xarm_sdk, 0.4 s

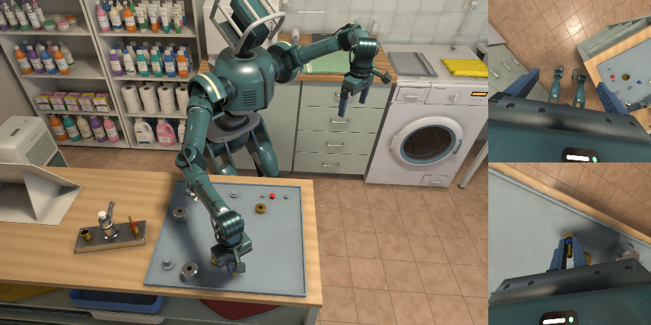R 559 -520 917, 0 0 -100, -17 -99 0, 13. L 495 86 1191, 0 0 -100, 0 -100 0, 110. Base. Camera 995 -834 1837, -56 48 -68, 66 75 -2
right.set_servo_cartesian([558.6, -520.2, 916.6, 179.9, 0.2, -9.5])
right.set_gripper_position(98)
left.set_servo_cartesian([494.6, 86.2, 1191.3, -180.0, 0.0, 0.0])
left.set_gripper_position(850)
base.move(0.0, 0.0, 0.0)

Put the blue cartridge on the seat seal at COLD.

right.set_servo_cartesian([492.0, -559.9, 958.0, 180.1, 0.1, -13.5])
right.set_gripper_position(0)
left.set_servo_cartesian([494.2, 86.3, 1191.5, -180.0, 0.0, 0.0])
base.move(0.1, 0.1, 0.0)
